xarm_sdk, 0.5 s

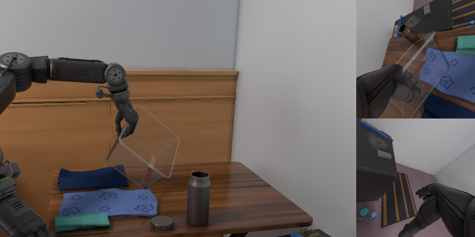R 406 65 697, 0 0 -100, 100 0 0, 81, tips 13 -10 103, 18 89 104, 3 90 105, -11 90 102, -24 88 86. L 233 691 765, -42 13 -90, -91 -10 41, 0, tips 15 -36 103, 17 -46 104, 4 -43 106, -11 -41 102, -23 -42 92. Camera 877 -448 1098, -36 91 -21, 93 37 5
right.set_servo_cartesian([405.9, 64.5, 696.8, -179.9, 0.1, 89.9])
right.set_gripper_position(850)
right.move_thumb(12.5, -10.3, 103.3)
right.move_index(17.8, 89.0, 104.3)
right.move_middle(3.3, 89.6, 105.3)
right.move_ring(-10.6, 89.9, 102.2)
right.move_little(-23.7, 87.8, 85.8)
left.set_servo_cartesian([232.9, 691.4, 765.2, 155.5, 9.2, -88.0])
left.set_gripper_position(0)
left.move_thumb(15.0, -36.2, 102.7)
left.move_index(17.0, -46.0, 104.3)
left.move_middle(4.1, -42.8, 105.6)
left.move_ring(-10.6, -41.0, 102.5)
left.move_little(-22.9, -42.5, 91.9)

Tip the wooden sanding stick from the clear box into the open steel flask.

right.set_servo_cartesian([405.9, 64.5, 696.8, -179.9, 0.0, 89.9])
left.set_servo_cartesian([223.6, 707.1, 800.2, 141.5, 23.4, -104.8])
left.move_thumb(8.8, -64.5, 85.3)
left.move_index(16.6, -26.6, 93.5)
left.move_middle(4.1, -29.8, 97.6)
left.move_ring(-9.6, -36.1, 99.7)
left.move_little(-22.8, -43.1, 91.9)
